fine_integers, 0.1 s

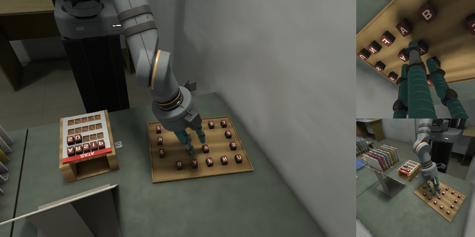R 642 236 46, 3 39 -92, -8 -92 -39, 38. Camera 1000 28 562, -65 27 -71, 34 94 5
64241,23570,4631,-27373,1172,-210,3850

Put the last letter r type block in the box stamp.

64443,23532,3547,-27344,1194,-114,3850
